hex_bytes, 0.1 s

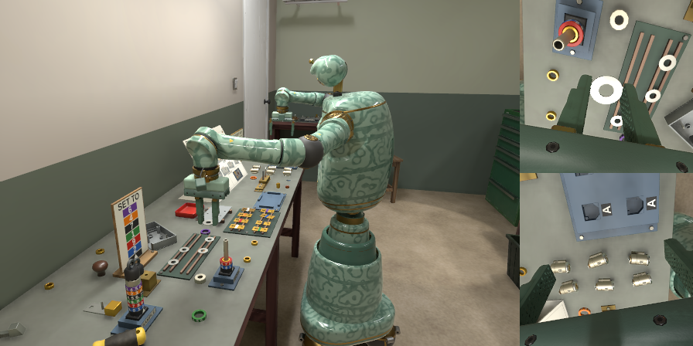R 126 360 1897, -1 100 0, 99 1 -14, 110. L -139 397 833, 0 100 0, -97 0 23, 30. Base. Camera 558, 0 30 95, 100 0 0

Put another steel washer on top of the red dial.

80080080080080080000085073F7CF800800800C20800800800
